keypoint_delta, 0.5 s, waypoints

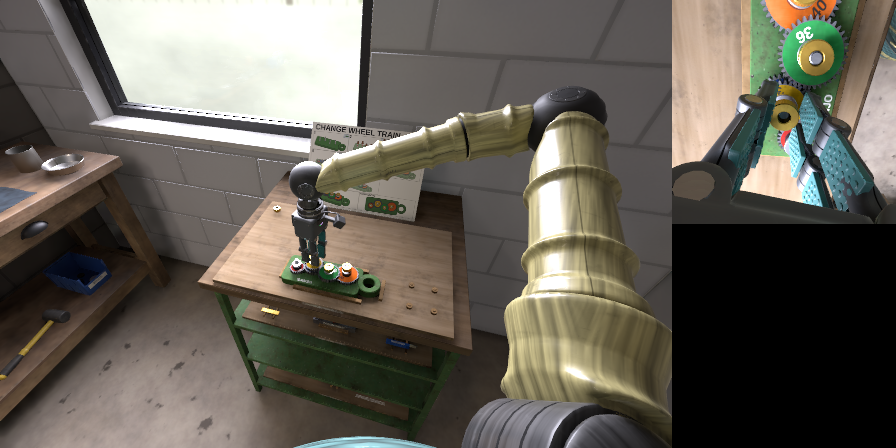R -61 582 570, 0 100 0, -46 0 -89, 22. Base. Head -29 40. Camera 675, 0 64 77, 100 0 0

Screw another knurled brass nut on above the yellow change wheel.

R501502500499501465498501537 B500500500 E500500
